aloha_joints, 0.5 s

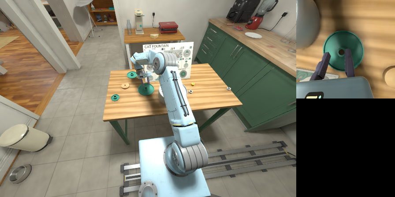R joints -5 57 22 66 -53 116 -28, 582 141 924, -55 -16 -82, -27 96 -1, 40. Torso joints 511. Base. Camera 14 175 1490, 60 -7 -80, -12 -99 0
[-0.085, 0.998, 0.376, 1.159, -0.923, 2.026, -0.488, 0.56, 0.511, 0.000, 0.000, 0.000]

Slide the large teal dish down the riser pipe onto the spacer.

[-0.084, 1.021, 0.379, 1.161, -0.900, 1.986, -0.459, 0.56, 0.511, 0.000, 0.000, 0.000]
